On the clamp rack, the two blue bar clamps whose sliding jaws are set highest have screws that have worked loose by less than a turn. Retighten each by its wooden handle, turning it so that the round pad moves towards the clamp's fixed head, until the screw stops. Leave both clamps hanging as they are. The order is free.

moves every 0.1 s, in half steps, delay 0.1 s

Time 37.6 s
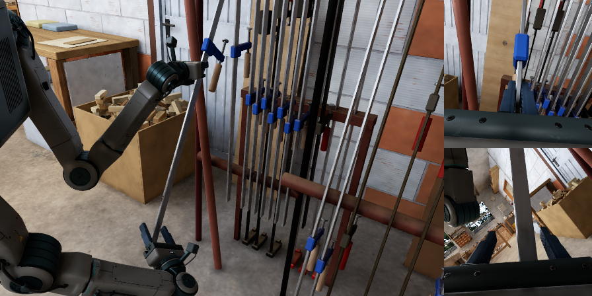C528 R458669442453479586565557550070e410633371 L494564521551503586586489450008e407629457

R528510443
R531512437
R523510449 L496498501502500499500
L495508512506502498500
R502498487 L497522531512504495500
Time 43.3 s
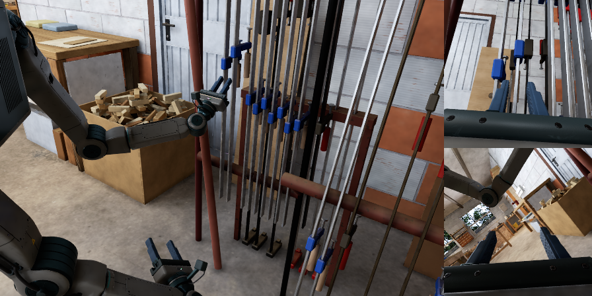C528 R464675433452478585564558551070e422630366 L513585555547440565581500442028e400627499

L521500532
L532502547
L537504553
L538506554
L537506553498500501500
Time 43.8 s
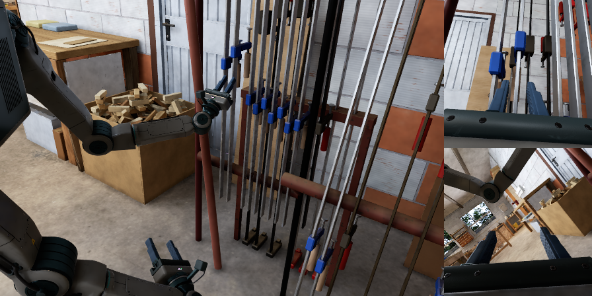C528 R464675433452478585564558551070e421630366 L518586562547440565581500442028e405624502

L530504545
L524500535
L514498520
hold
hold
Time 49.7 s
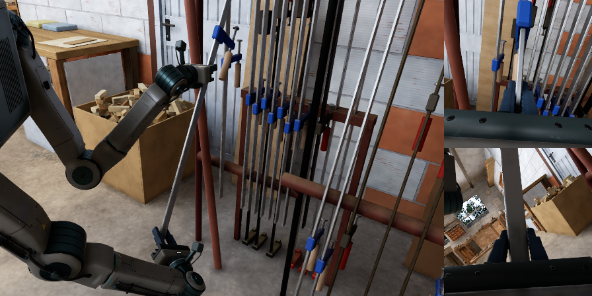C528 R462677448452484586569554549029e423628375 L501566520553501585584491447008e409628457

L496494495500500500500
hold
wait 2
L496494495500500500540
hold
hold
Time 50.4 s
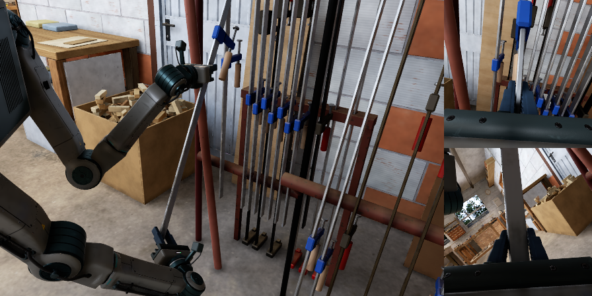C528 R462677448452484586569554549029e424627375 L501566520553502585584491447008e409628457

hold
hold
hold
hold
hold
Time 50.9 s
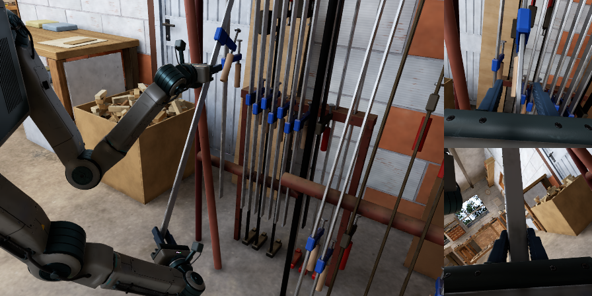C528 R462677448452484586569554549029e424627375 L501566520553502585584491447048e409628457

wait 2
L497496497502500499500
L494490492500506494500
L489482483495514488500
L483474477491522484500
L478468471488528479500
L474466469489532478500
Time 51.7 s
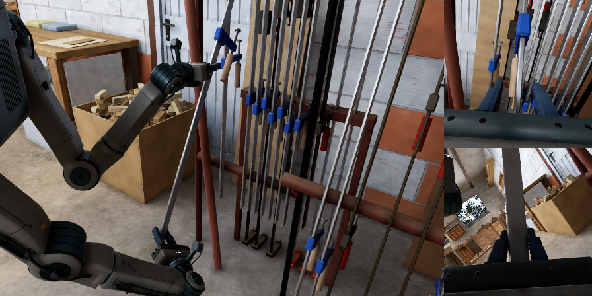C528 R462677448452484586569554549029e424627375 L500564518559500581580486442048e408629456

L472464466491532477500
L467464467492530472500
L461468470493526470500
L454484489495518460500
R499496496 L448502510498510452500
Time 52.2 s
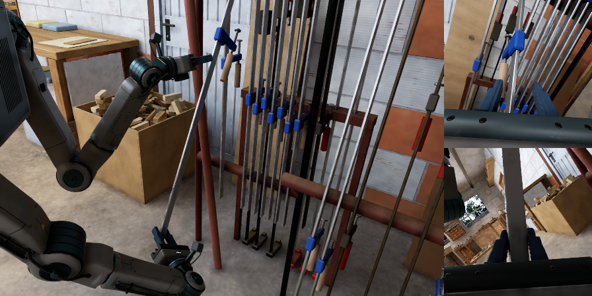C528 R462677448452484586569554549029e424627375 L494557511575493566561468428048e400632459

R498494494 L456520529499508449500
R496494493 L469528537500508453500
R495492491 L487528540498512460500
L499524543496514467500
R498494491 L506516547494514471500
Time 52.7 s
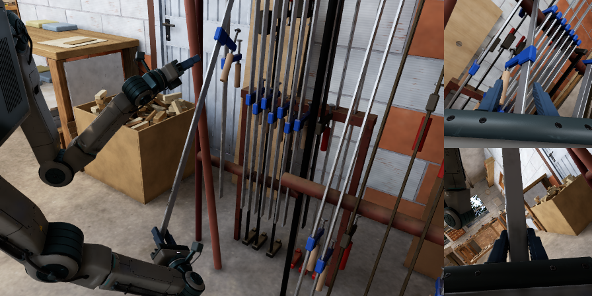C528 R461677448452484586569554548029e422628374 L487561517573470561542449425048e379638475

R498494491 L507510552492512472500
R498494491 L509504560491512471500
R498494491 L511500566490514469503
R496494493 L517500564490516467500
R496494493 L522502554490518464500
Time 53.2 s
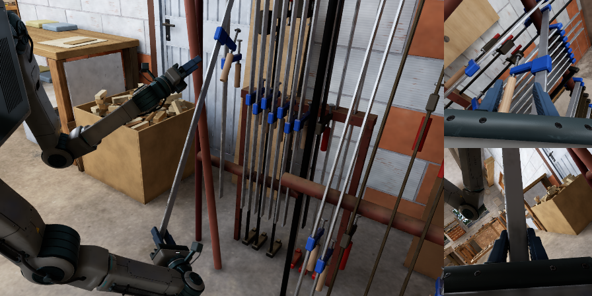C528 R461676447452485586569554548029e421629374 L489564529571457556522438425048e372634498

R496494493 L529514541487518463500
L533526527483518462503
L535538517476516460500
L536544512471516456500
L533542508467518449500
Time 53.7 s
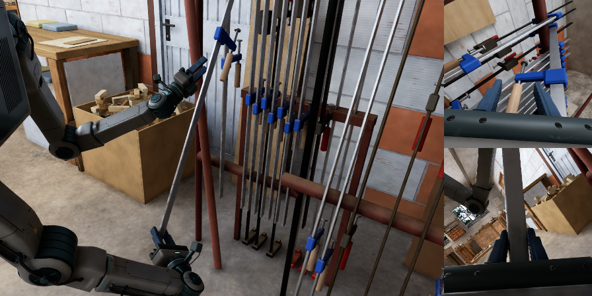C528 R461675446452485586569555548029e419630373 L495568539564444553495428431051e376632504

L531540503465520443500
L526534494468524438500
L523530483470528434500
L521524472474534433500
L520520462479538432500
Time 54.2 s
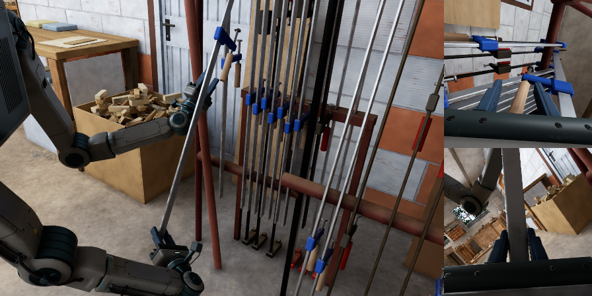C528 R461675446452485586569555548029e419630373 L502578540547434559455425452051e388633493

L520514452483542433500
L517510446489544434500
L516504447493542443500
L512502456497534456500
L505500469500524472500
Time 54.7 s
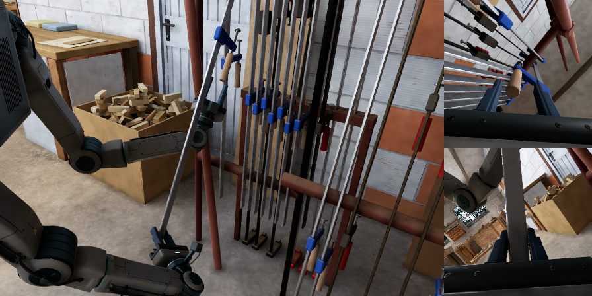C528 R461675446452485586569555548029e419630373 L506582531530423556414453480051e401631483

hold
hold
hold
hold
L509484508
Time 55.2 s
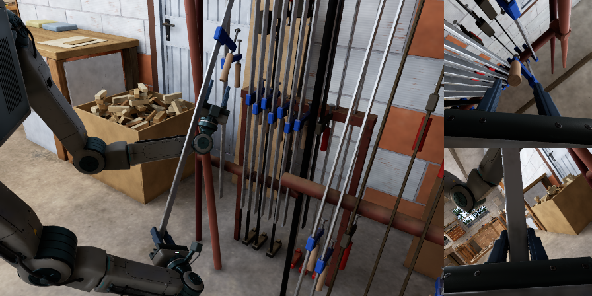C528 R461675446452485586569555548029e419630373 L507582527526420554407464490051e404630481

L518470519500500500495
L522458526
L518454527500500500493
L512458524
L507464518
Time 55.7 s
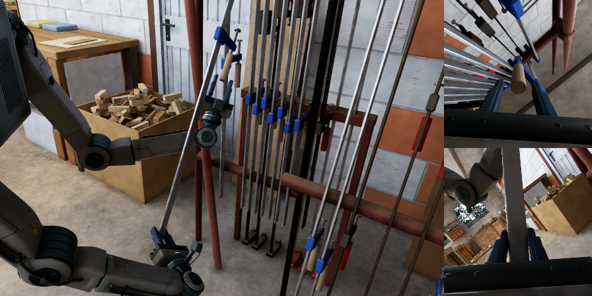C528 R461675446452485586569555548029e419630373 L511577531526420554407464490044e408628484

L502478509
hold
hold
L497494497500500500460
L497496497500500500460
L497496497500500500460
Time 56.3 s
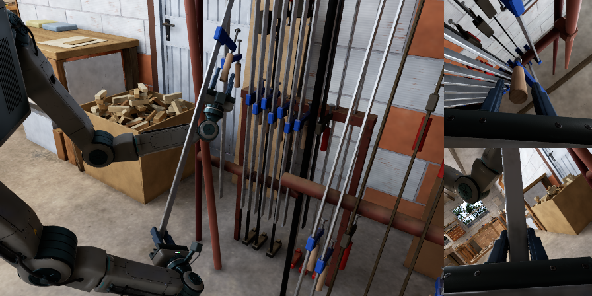C528 R461675446452485586569555548029e419630373 L512573534526420554407464490044e409627486

hold
hold
L499496496500500500473
hold
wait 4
L497496497512462524500
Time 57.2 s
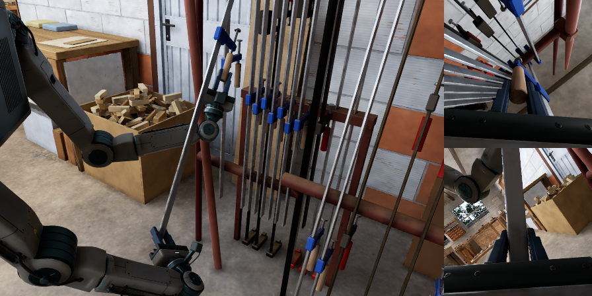C528 R461675446452485586569555548029e419630373 L512573534526420554407464490024e409627486

L499496498523426549500
L497496497533398567500
L497494497535390572500
L496494495536388574500
L496494495536388574500
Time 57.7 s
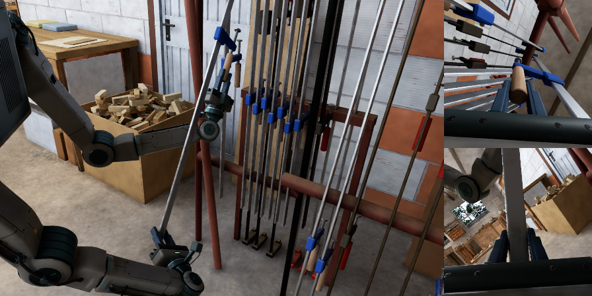C528 R461675446452485586569555548029e419630373 L512573534526420554440443444024e410627486

L495492494536388574500
L495492494536388574500
L494490492536388574500
L495490491535388575500
L495490491535388575500
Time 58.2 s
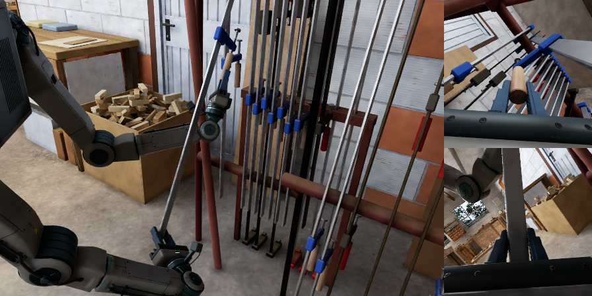C528 R461676446452485586568555548029e419630373 L513574535526420554533455417024e410627486

L495488491536388577500
L495488488536388577500
L495488488536388577500
L497488487538388576500
L498488488536388574500
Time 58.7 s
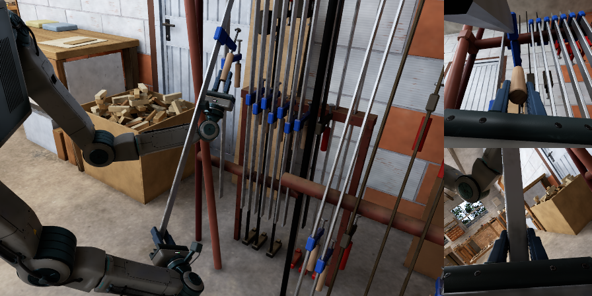C528 R461676446452485587569554547029e418630373 L512574535525420554595510471024e410627487

L498488488536390574500
L498488488536392574500
L498490491531404565500
L498490491525422555500
L498490491519442541500
